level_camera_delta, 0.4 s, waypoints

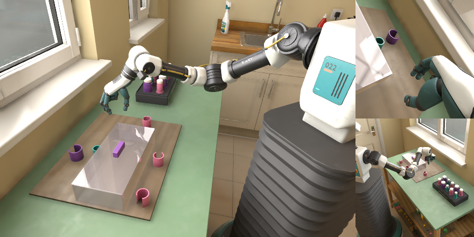R -215 504 814, 0 100 0, -93 1 -36, 45, tips 15 17 125, 24 77 126, 7 77 125, -10 40 66, -21 39 60. Base. Camera 616, 3 55 83, 100 -5 0

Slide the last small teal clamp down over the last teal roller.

R500500500500501500499t500500500r500500500l500500500 B496493585
